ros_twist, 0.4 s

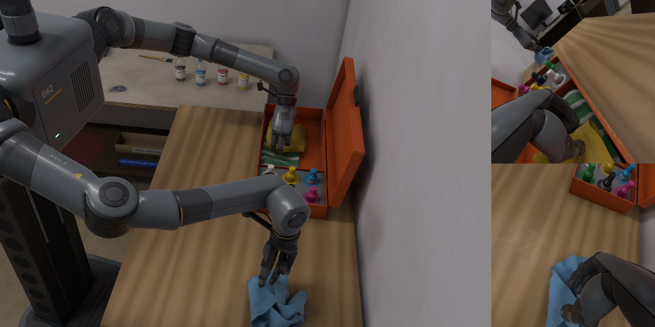R 641 -110 85, -13 -60 -79, 17 77 -61, 28, tips 16 25 124, 26 69 125, 6 69 125, -13 40 67. L 531 432 35, -1 7 -100, -20 98 7, 25, tips 17 -26 124, 25 -67 125, 6 -67 125, -13 -40 67. Base. Camera 749 -743 1027, -19 71 -67, 95 30 4

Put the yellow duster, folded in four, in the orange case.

right_twist: {linear: {x: 0.000, y: 0.000, z: 0.000}, angular: {x: 0.00, y: 0.00, z: 0.00}}
right_gripper: {position: 0.028}
right_thumb: {thumb_x: 0.000, thumb_y: 0.000, thumb_z: 0.000}
right_index: {index_x: 0.000, index_y: 0.000, index_z: 0.000}
right_middle: {middle_x: 0.000, middle_y: 0.000, middle_z: 0.000}
right_ring: {ring_x: 0.000, ring_y: 0.000, ring_z: 0.000}
left_twist: {linear: {x: -0.001, y: 0.002, z: -0.020}, angular: {x: 0.00, y: 0.00, z: 0.00}}
left_gripper: {position: 0.025}
left_thumb: {thumb_x: 0.000, thumb_y: 0.000, thumb_z: 0.000}
left_index: {index_x: 0.000, index_y: 0.000, index_z: 0.000}
left_middle: {middle_x: 0.000, middle_y: 0.000, middle_z: 0.000}
left_ring: {ring_x: 0.000, ring_y: 0.000, ring_z: 0.000}
cmd_vel: {linear: {x: 0.000, y: 0.000}, angular: {z: 0.000}}
